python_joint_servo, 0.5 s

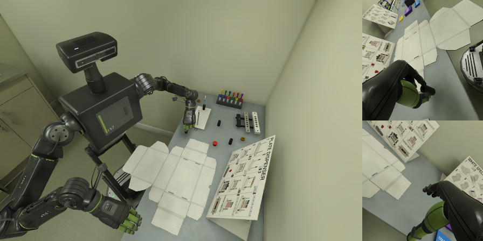R joints 32 57 -18 133 62 -88 25, 402 -231 195, 0 0 -100, 91 41 0, 96, tips 15 -12 123, 21 106 124, 4 106 125, -13 107 122, -28 104 102. L joints -41 46 40 129 88 -79 -52, 245 346 70, 0 0 -100, -53 85 0, 6, tips 15 -31 124, 15 -60 126, 7 -44 71, -10 -40 63, -21 -39 56. Torso joints 425. Base. Camera 676 -242 897, -44 54 -72, 77 64 1
right.servo_j([0.553, 0.999, -0.318, 2.319, 1.091, -1.531, 0.441])
right.gripper.move(0.096)
right.move_thumb(0.015, -0.012, 0.123)
right.move_index(0.021, 0.106, 0.124)
right.move_middle(0.004, 0.106, 0.125)
right.move_ring(-0.013, 0.107, 0.122)
right.move_little(-0.028, 0.104, 0.102)
left.servo_j([-0.711, 0.797, 0.699, 2.252, 1.528, -1.379, -0.904])
left.gripper.move(0.006)
left.move_thumb(0.015, -0.031, 0.124)
left.move_index(0.015, -0.060, 0.126)
left.move_middle(0.007, -0.044, 0.071)
left.move_ring(-0.010, -0.040, 0.063)
left.move_little(-0.021, -0.039, 0.056)
torso.move(0.425)
base.move(0.000, 0.000, 0.000)

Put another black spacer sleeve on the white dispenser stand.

left.servo_j([-0.781, 0.764, 1.139, 2.282, 1.682, -1.548, -0.699])
left.gripper.move(0.000)
left.move_thumb(0.016, -0.040, 0.122)
left.move_index(0.017, -0.051, 0.123)
left.move_middle(0.007, -0.044, 0.065)
left.move_ring(-0.009, -0.041, 0.057)
left.move_little(-0.021, -0.041, 0.052)
